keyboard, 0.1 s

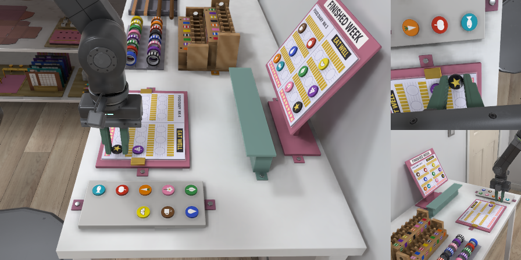R -138 515 525, 0 100 0, -100 0 -4, 23. Camera 564, 3 66 75, 100 -5 0

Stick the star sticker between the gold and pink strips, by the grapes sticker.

> a2 f2 w7 x1
